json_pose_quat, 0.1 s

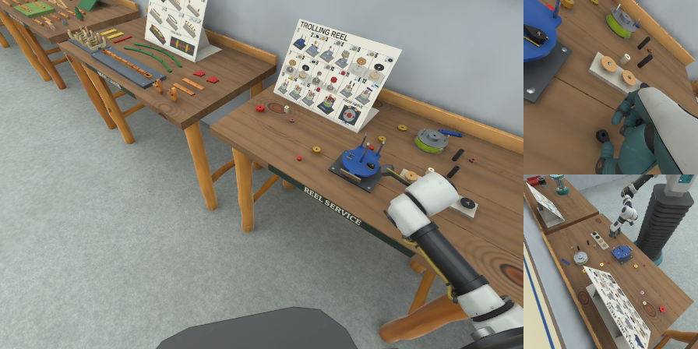R 377 -497 868, 0 0 -100, 54 -84 0, 15, tips 17 26 106, 17 68 108, 7 44 74, -10 40 66, -22 39 59. Base. Camera 75 -19 1483, 63 -11 -77, -18 -98 0
{"arm": {"position": [0.377, -0.497, 0.868], "rotation": [0.001, -0.960, -0.281, 0.002], "gripper": 0.015, "thumb": [0.017, 0.026, 0.106], "index": [0.017, 0.068, 0.108], "middle": [0.007, 0.044, 0.074], "ring": [-0.010, 0.040, 0.066], "little": [-0.022, 0.039, 0.059]}, "base": [0.000, 0.000, 0.000]}

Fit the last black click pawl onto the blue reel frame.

{"arm": {"position": [0.378, -0.496, 0.855], "rotation": [0.001, -0.946, -0.323, 0.002], "thumb": [0.017, 0.025, 0.106], "ring": [-0.010, 0.040, 0.065], "little": [-0.022, 0.039, 0.060]}}
